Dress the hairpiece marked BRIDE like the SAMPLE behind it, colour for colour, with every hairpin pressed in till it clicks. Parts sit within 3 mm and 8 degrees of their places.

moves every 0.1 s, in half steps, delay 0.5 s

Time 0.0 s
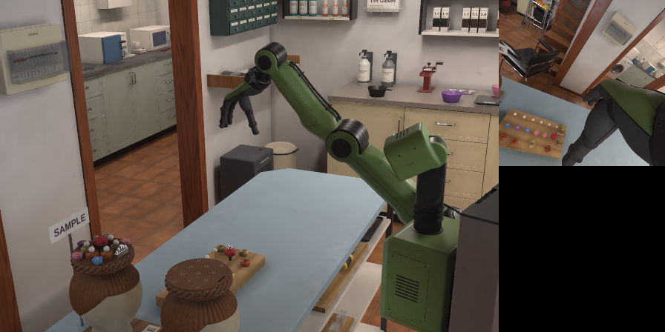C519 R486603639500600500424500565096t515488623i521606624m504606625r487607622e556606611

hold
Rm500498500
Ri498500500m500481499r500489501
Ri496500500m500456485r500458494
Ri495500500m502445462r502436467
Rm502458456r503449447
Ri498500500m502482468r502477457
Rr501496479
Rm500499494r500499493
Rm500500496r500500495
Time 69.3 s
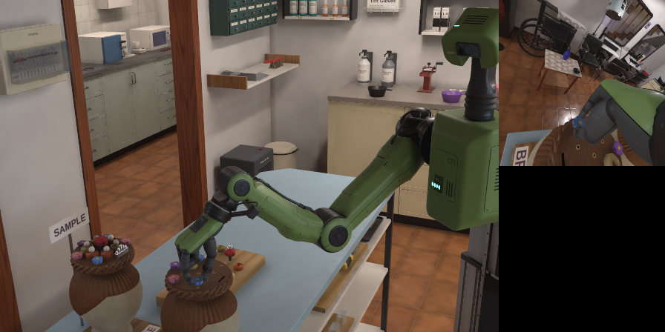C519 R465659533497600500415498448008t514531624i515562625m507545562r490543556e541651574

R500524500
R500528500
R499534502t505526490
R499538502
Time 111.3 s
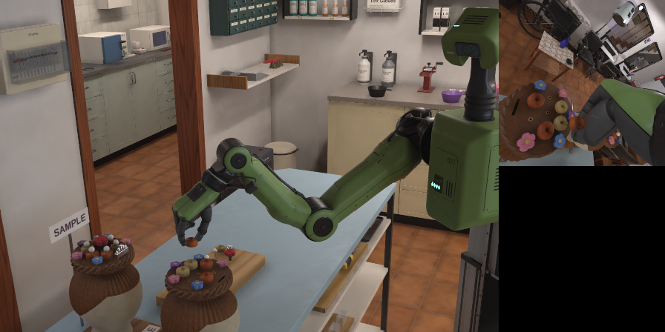C519 R459647552483596521424501435013t516526624i515563625m507545562r490542556e534647581

R501530498
R503524499
hold
R500502500
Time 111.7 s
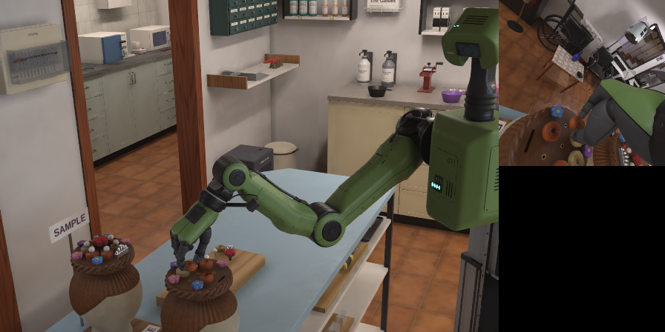C519 R460655540481597518431500428013t516526624i515563625m507545562r490542556e538649576

hold
hold
hold
R500500500t500509498i501492497r500501500
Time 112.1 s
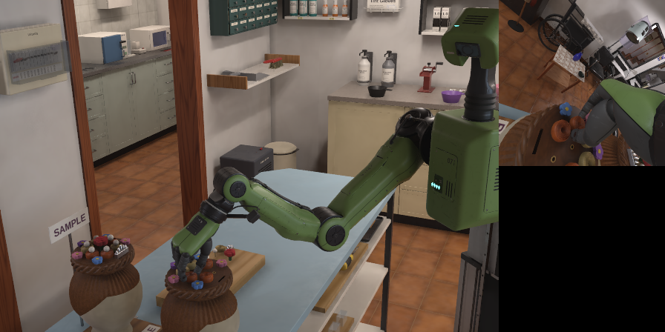C519 R460660540481597518431500428013t516526624i515563625m507545562r490542556e540651576

R500502500t500503499i501497499r500501500
Rt500499500i500501500r500499500
Rt500498500i500502500r500499500
Rt500497500i499503500
R500496500t500496500i500504500
R500478500t500488500i500514500m500499505r500499504
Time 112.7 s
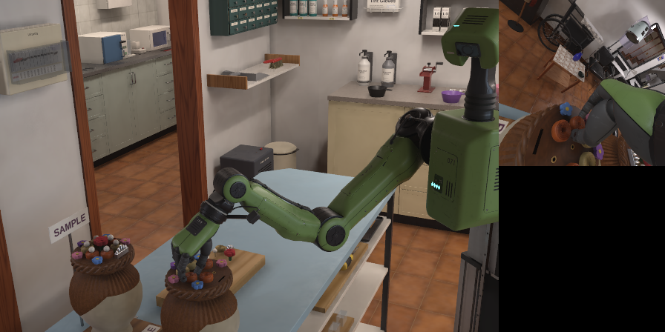C519 R460660540481597518431500428013t516526624i515563625m507545562r490543556e540651576

R498458503500502500500i500515500m500499506r500499505
R487444525497512501500t500493500m500500506r500500507
R476442556494526499500m500500506r500499506
R464458588490542497500i500501500m500500506
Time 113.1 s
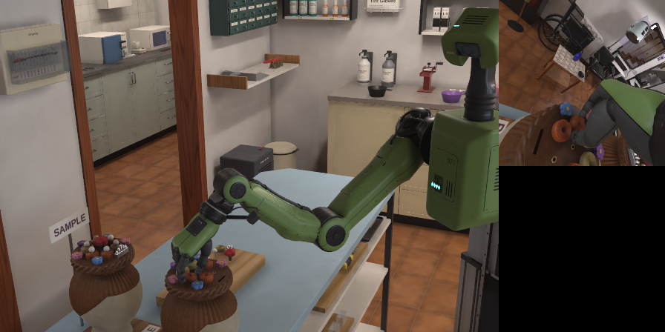C519 R460660540481597518431500428017t516523624i515566625m507545562r490542556e540651576

R456484609487554495500r500499503
R457508619485560494500
R463526617485560491500
R468540616486560492500
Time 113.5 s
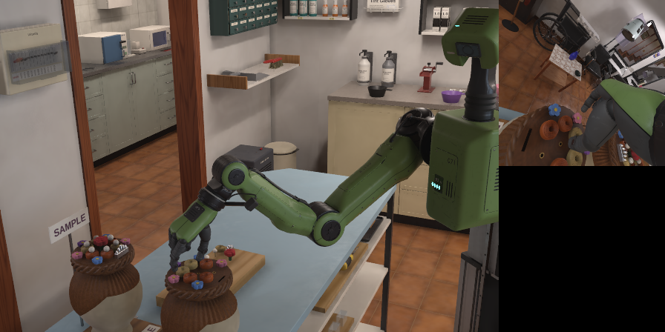C519 R458651544482597518427499432035t515512624i515581625m507544569r490541562e537648577

R473548616486558492500
R479556618488558493500
R485560619490558494500
R490562618490558494500
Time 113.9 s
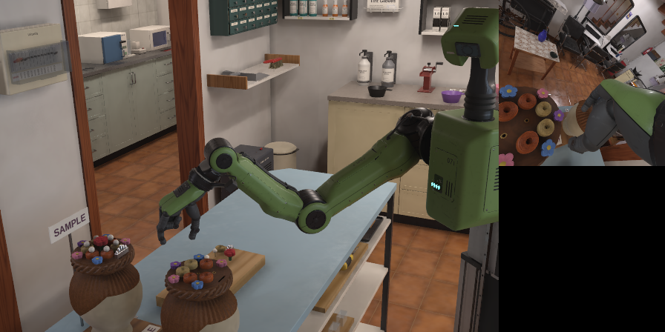C519 R450650569495599511404498471035t515512624i515581625m506544574r490540566e530645593

R497562615491556495500
R502564613494554499500
R507564614496552500500
R514564613497552498500
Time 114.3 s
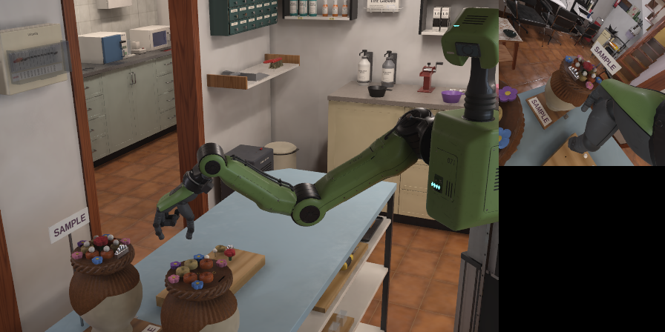C519 R445662594503600502401503515035t515512624i515581625m506544574r490540566e530647608

R519562613497552498500
R524560612499550502500
R528558612501548503500
R534556611502548501500
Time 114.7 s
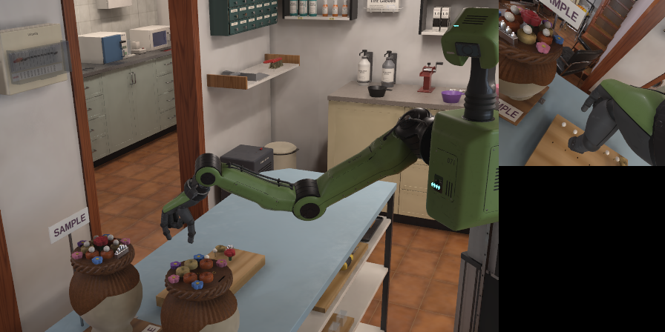C519 R445674615505600495413507548035t515512624i515581625m506544574r490540566e532649618

R538554611503546502500
R542550609505546503500
R548548608507544504500
R549542601507542504500
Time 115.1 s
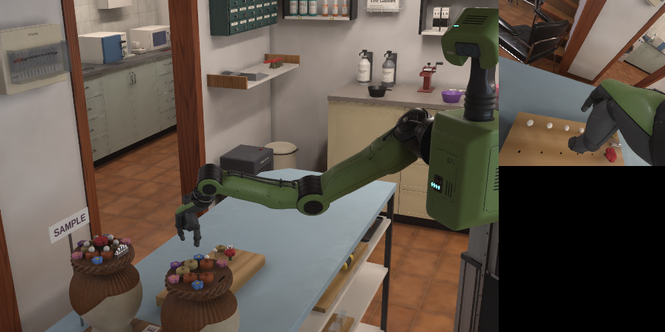C519 R449687638503600491437508577035t515512624i515581625m506544574r490540566e536651629

R548538591507536504500
R538526569505528503500
R528518547506518501500
R516508524504508500500
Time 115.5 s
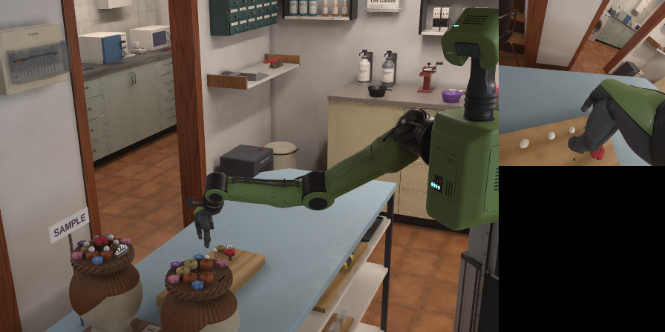C519 R458700665498600494470505595035t515512624i515581625m506544574r490540566e542651641

hold
R501498498500500500500
hold
hold
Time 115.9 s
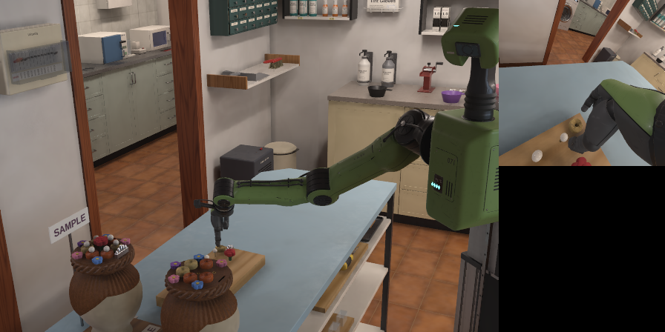C519 R466706681495600499491501600035t515512624i515581625m506544574r490540566e545651646

hold
R499512502500496500500t499505500i500495500
R497524501500490500500
R497532501500488500500t500505500i500495500
R499534502500488500500t500504500i500495500
R500526500500490500500t500504500i500494500
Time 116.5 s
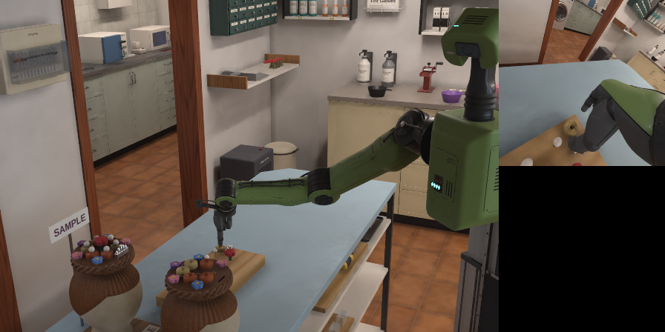C519 R467707681495600500492500600035t515512624i515581625m506544574r490540566e546651647

R500516500500494500500i500494500
Rt500504500i500494500
Rt500504500i500494500
Rt500504500i500494500
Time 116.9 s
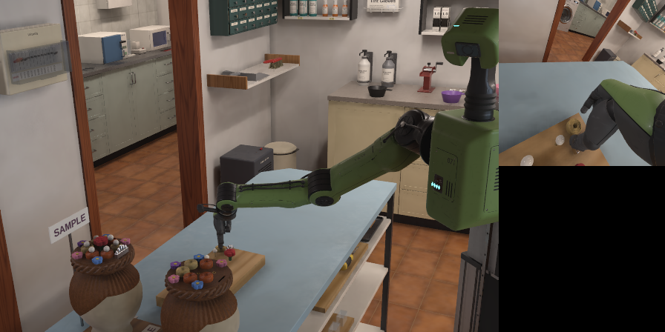C519 R466712682495600499485500599028t515517624i515576626m506544574r490540566e546652646

Rt500504500i500494500
Rt500504500i500494500
Rt500502500i500497499
R501496498t500506499i501493498m500500499r500500499
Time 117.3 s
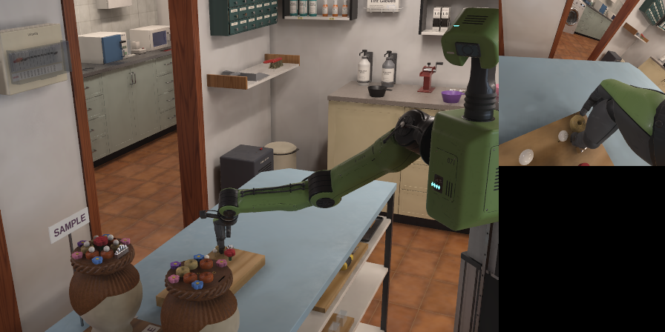C519 R466715682495600499482500598020t515521624i515569626m507544574r490540566e546653646

R499480497500506500500t501511497i502490496m500500497r500500497
R498456496500514500500t501512497i502489497
R488426481497514501500t501513497i502488497m500500497r500500497
R483406462496512500500m500500497r500500497
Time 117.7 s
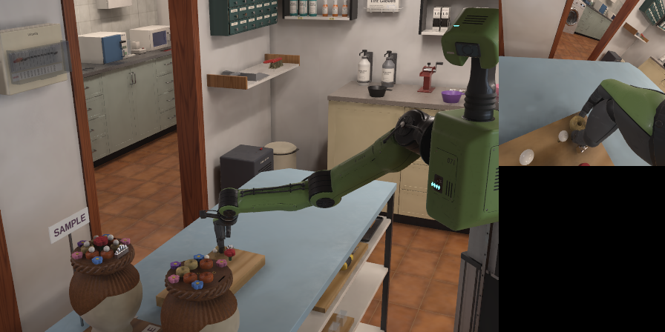C519 R466715682495600499482500598015t515524625i515564626m507544574r490540566e546653646

R476400439494502499500m500500497
R471402420491492499500m500500497r500500497
R469410407491482499500
R470416403491474499500m500500497r500501497
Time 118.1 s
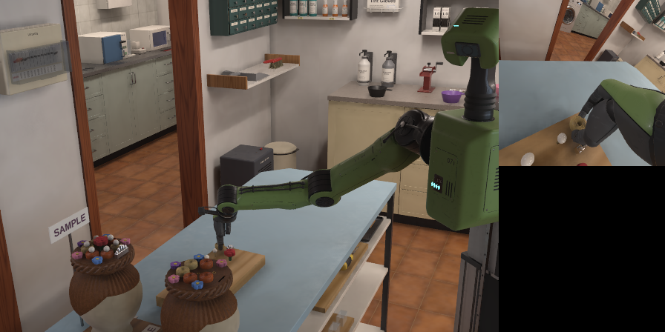C519 R466709681495600499488500599013t515525624i516563625m507544571r490540563e545651646

R473422398491468499500
R477426391492462498500
R481430387492458498500t502511498m500500497r500501498
R485432384493456500500
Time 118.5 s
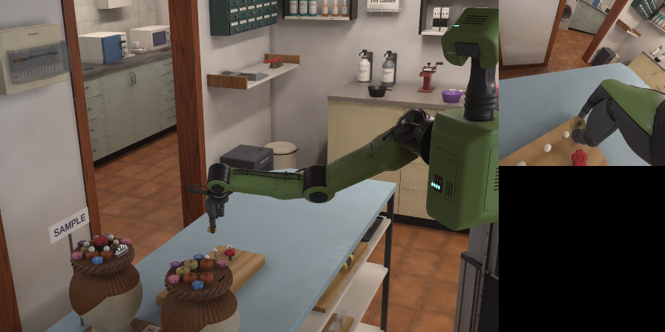C519 R460688667495600494487505599012t515526624i516562625m507544568r490540560e540648643

R489436382495452501500
R494440380497450501500
R501444377497448501500
R506446373498446503500
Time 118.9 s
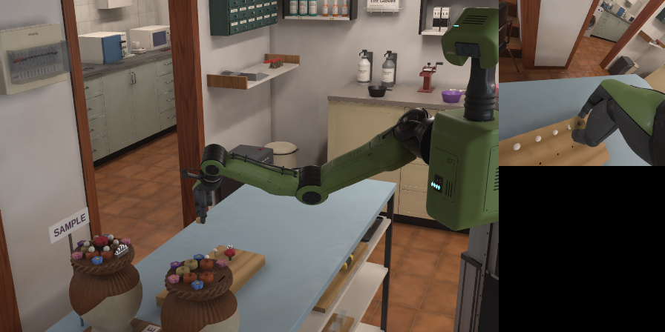C519 R455671644498599487463511592012t515526624i516562625m507544565r490541558e534646634

R513452373500442504500
R518456371501440505500
R526464371503440507500
R534470369503440507500
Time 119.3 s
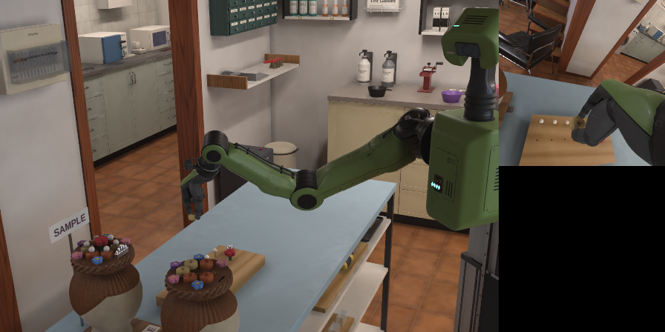C519 R454658619503599484433513573012t515526624i516562625m507544563r490542556e530645622

R541482369505438508500
R546490369505438508500
R550508374504442509500
R551524384502448508500
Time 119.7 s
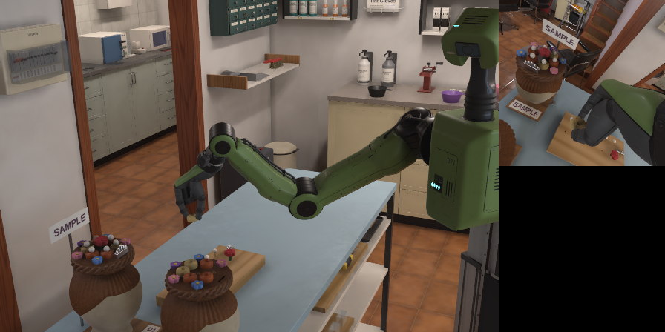C519 R457648593505599488408510538012t515526624i516562625m507544563r490542556e529646607

R540542414501462505500
R525552447501476503500
R513548475
R505538491
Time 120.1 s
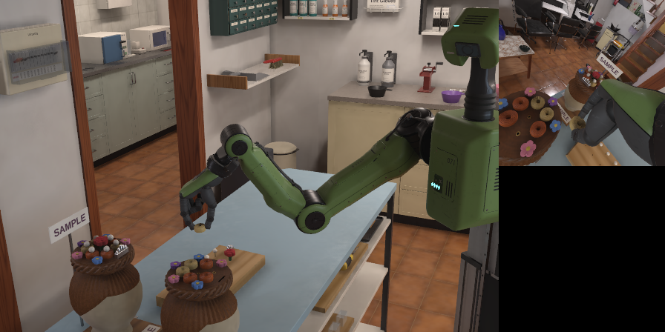C519 R464644569504600493400504499012t515526624i516562625m507544563r490542556e532649594

R501532498
R501528498
R501516498500500500500
hold
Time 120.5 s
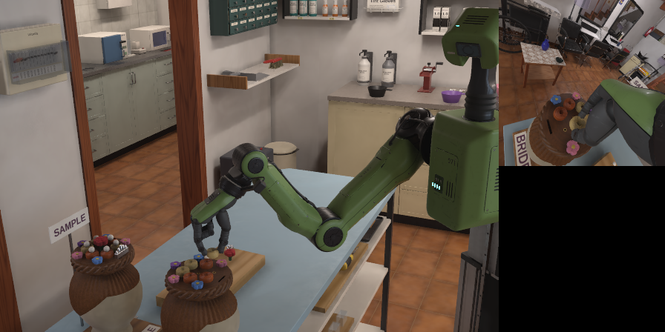C519 R472653550501600495405500469012t515526624i516562625m507544563r490542556e542657583

hold
hold
R500500500t501506499i501495499r500501500
R500502500t501500500i500499500r500500501
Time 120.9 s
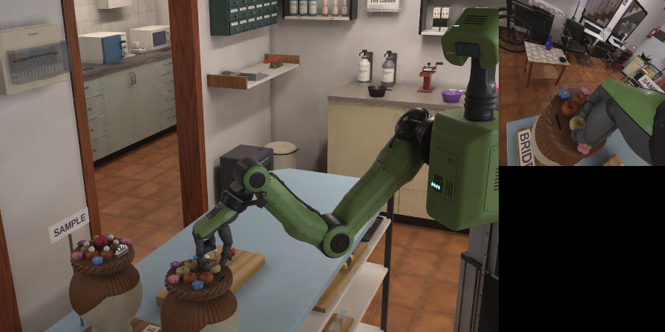C519 R473660550502600495405500469012t515526624i516562625m507544563r490542556e544660584

Rt500498500i500501500r500499500
Rt500497500i500502500r500499500
Rt500497500i500504500
R500496500t500495500i500508500m500499503r500500502
R500478500t500497500m500499506r500499505
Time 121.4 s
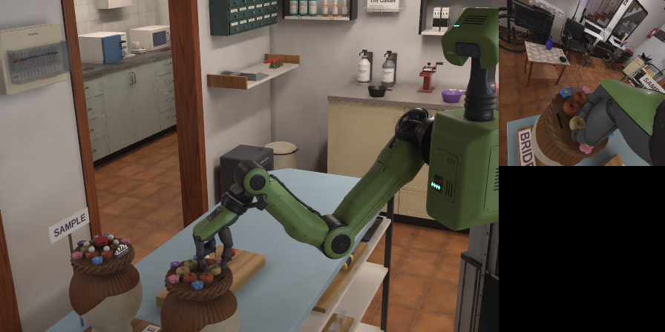C519 R473660550502600495405500469013t516525624i516563626m507544563r490543556e545660584

R497460505500502500500t499500500m499501507r500498506
R481448528499512502500m500500506r500499506
R463446555499524502500i499500500m500500505r500500505
R445470581499534502500t500501500m500500504
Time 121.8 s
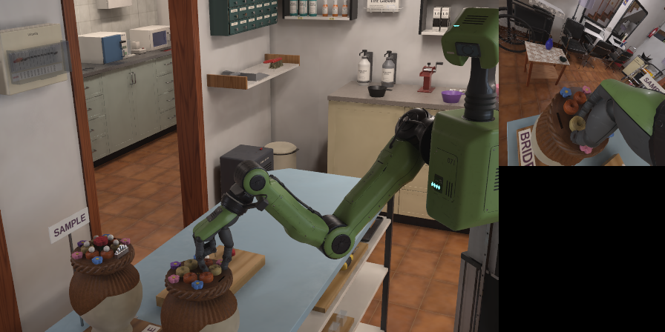C519 R473660550502600495405500469018t516522624i516566626m507544563r490542556e545660584

R431502596498540499500r500500502
R428530601500540500500
R432546602500538500500
R441560600501534498500
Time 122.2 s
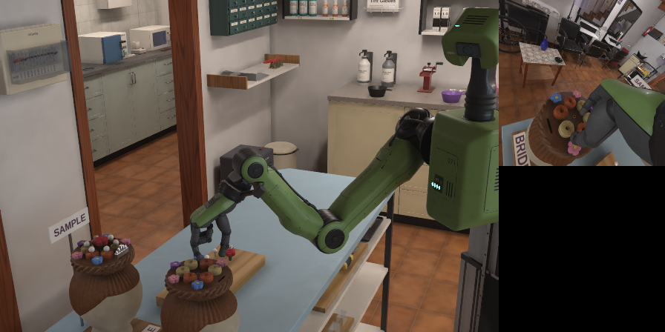C519 R469650555500600494403499477021t515521625i516572626m507543571r490540564e538654586

R446568598503530499500
R455574599503528499500
R462578599503526499500
R469582598503524499500
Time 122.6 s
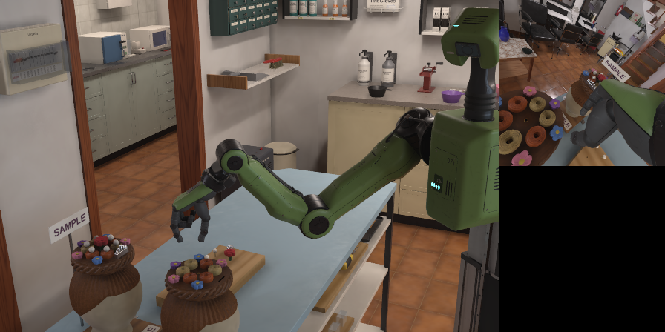C519 R454655576499600494400500506021t515522624i515572626m506544574r490540566e533651600

R477584598503522499500
R485586596504520500500
R489586593504518500500
R495586586504514500500
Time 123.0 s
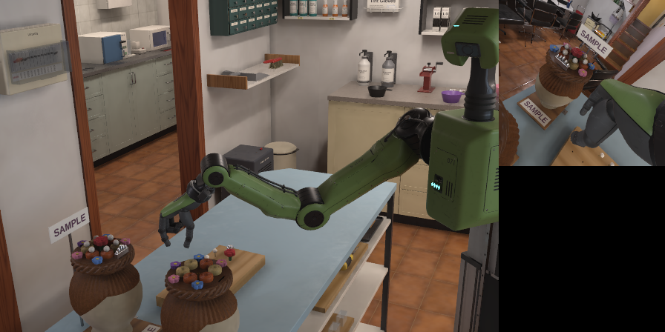C519 R444670597500600496404501527021t515522624i515572626m506544574r490540566e533652611

R501582573504510500500
R504568551
R504548528502502501500
R503524511
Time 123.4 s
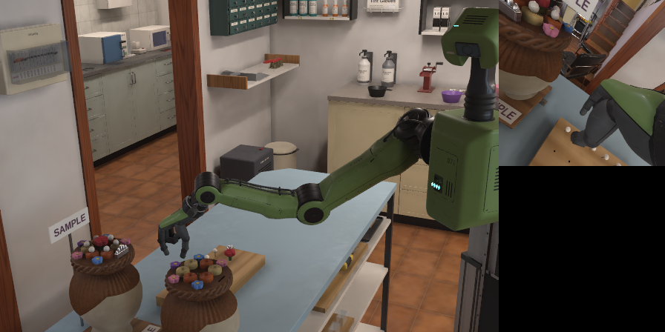C519 R440689617500600498409501542021t515522624i515572626m506544574r490540566e535652620

R502508504
hold
hold
R502512501t500505500i500493500
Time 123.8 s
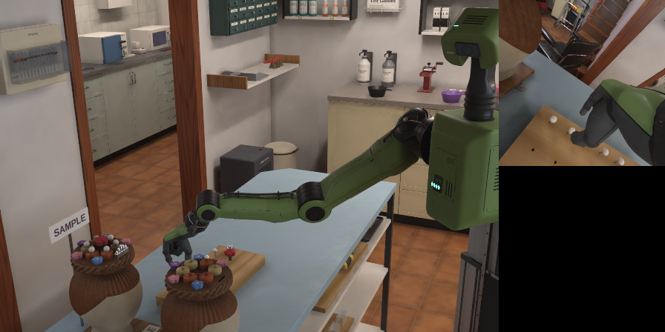C519 R440703629500600500411500546021t515522624i515572626m506544574r490540566e536653623

R502524501500498500500
R502532501t500505500i500492500
R500532500500496500500t500505500i501492500
R500526500t500505500i501492500
R500516500500498500500t500505500i501492500
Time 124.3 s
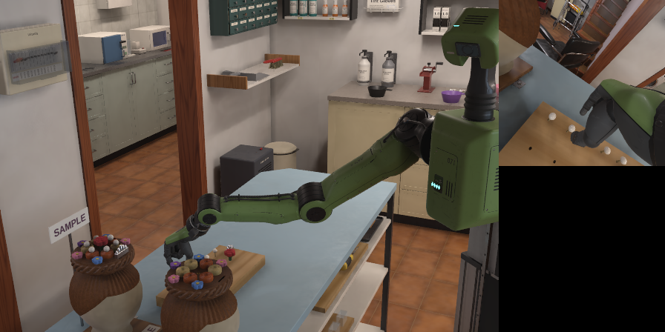C519 R440704629500600500411500546021t515522624i515572626m506544574r490540566e537654623

Rt500504500i501492500
Rt500505500i501492499
Rt500503499i501495498
Rt500508497i501492496m500500499r500500498
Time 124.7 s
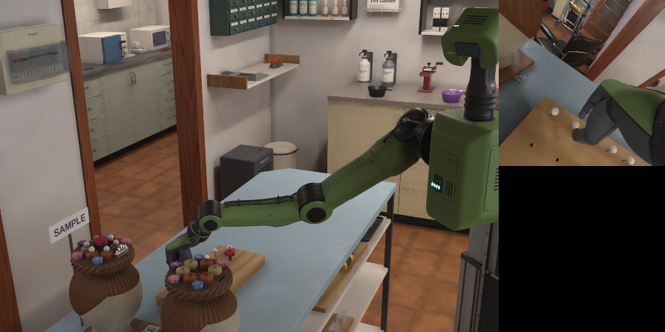C519 R441711629500600500410500544009t515528625i515562626m506544574r490540566e536654622

Rt501513496i502488495m500500497r500500497
hold
R501496498m500500497r500500497
R501484498500502500500m500500497r500500497
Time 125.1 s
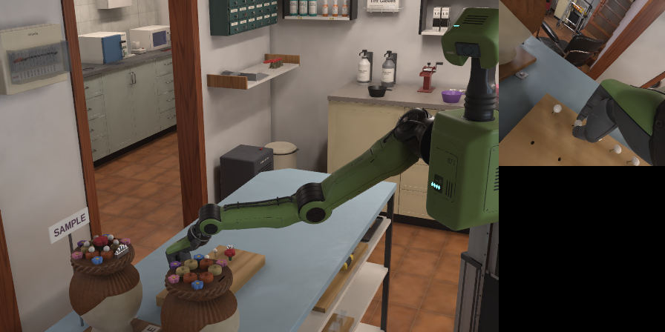C519 R441712630500600500410500544004t515531625i516556627m506544574r490540566e536654622

R500466500500504500500m500500497
R500448500500506500500t502511497m500500497r500500497
R501434494500506500500
R501414475m500500497r500501497
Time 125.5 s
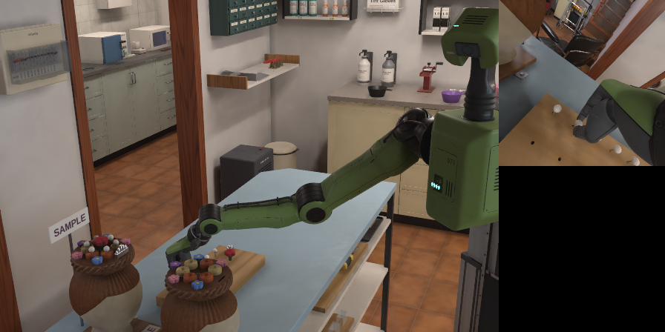C519 R441712630500600500410500544002t515532624i516555626m506544571r490540563e536654622

R502398457499498497500
R506394436499490495500
R508398423499484495500m500500497r500501499
R513404415499480495500
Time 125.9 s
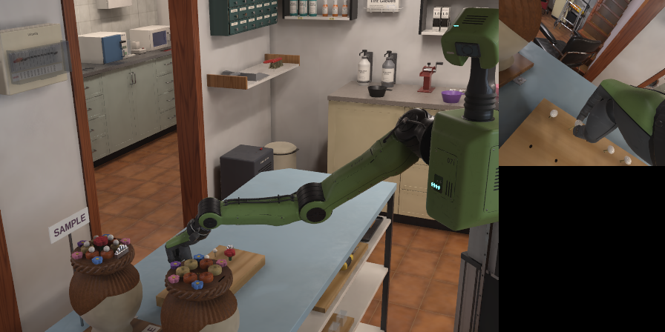C519 R441704629500600500411500547002t515532624i516555626m506544568r490540559e537654624

R519408409499476495500
R521412406498472496500m500501499r500501499
R525416403499470497500
R531420402499468497500
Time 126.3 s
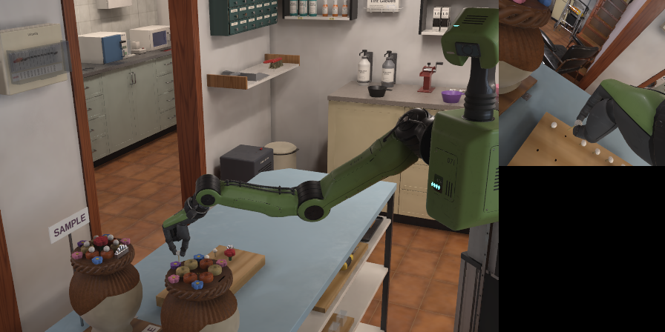C519 R441686621501600499410501545002t515532624i516555626m506544565r490541557e535652622

R537424399500464496500
R541428396501462498500
R546434395502458501500
R552444394502456501500
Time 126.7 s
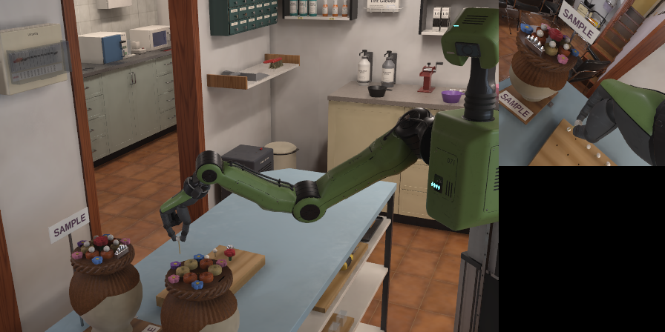C519 R445666602504600499404504529002t515532624i516555626m506544563r490542556e531648613

R556456391502456501500t503512496
R555482396502458501500
R552506405500462500500
R537528438500476500500
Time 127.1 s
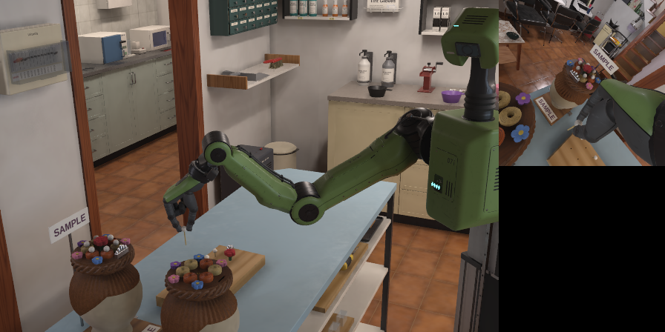C519 R454648579505600502400505499003t515532624i516555626m506545562r490543556e529644597

R518536469498490499500
R506526490t501511497
hold
hold
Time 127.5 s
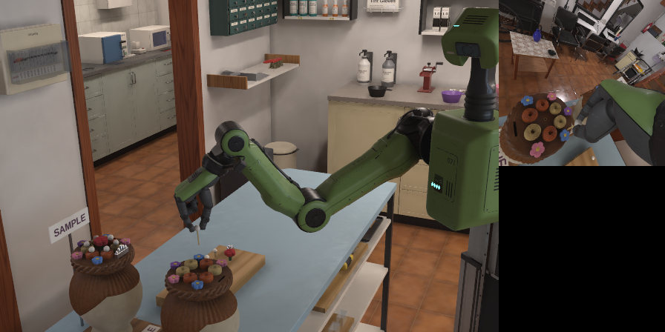C519 R464640559503600504404504471003t516533624i516556626m506545562r490543556e531643586

R501500498
hold
hold
hold
